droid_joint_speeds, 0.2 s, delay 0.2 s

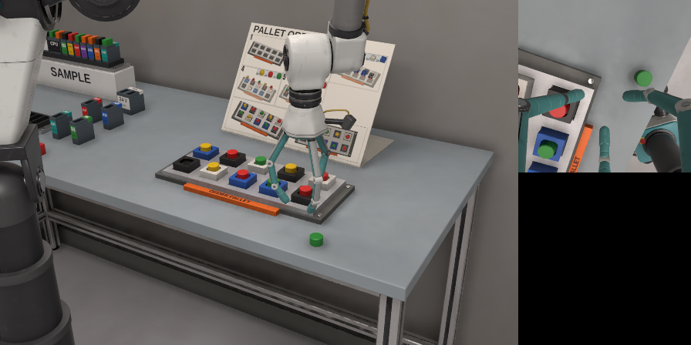R joints -5 120 -63 117 -78 19 49, 172 -520 59, 0 0 -100, -67 74 0, 59, tips 0 -38 201, 30 18 199, -30 17 199. Torso joints 454. Base. Camera -913 -324 675, 89 -9 -45, -11 -99 -2

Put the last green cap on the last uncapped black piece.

[0.01, -0.07, -0.21, -0.04, 0.01, -0.16, -0.12, 0.67, 0.000, 0.000, 0.000, 0.000, 0.000, 0.000, 0.000, 0.000, 0.000, 0.000, 0.000, 0.000, 0.00]
